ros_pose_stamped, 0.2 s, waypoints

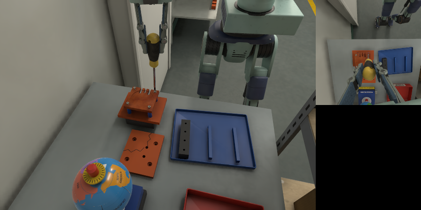R 410 -336 273, 0 -1 -100, -16 99 -1, 32. Base. Camera 902 -241 589, -65 -12 -75, -15 99 -3
pose: {position: {x: 0.4098, y: -0.3361, z: 0.2731}, orientation: {x: -0.079, y: 0.997, z: -0.004, w: 0.002}}
gripper: {position: 0.0320}
base: {forward: 0.0000, left: 0.0000, turn_left: 0.000}

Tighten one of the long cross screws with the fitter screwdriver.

pose: {position: {x: 0.4102, y: -0.3378, z: 0.2730}, orientation: {x: -0.310, y: 0.951, z: -0.006, w: 0.001}}
gripper: {position: 0.0230}
base: {forward: -0.0001, left: 0.0000, turn_left: 0.000}
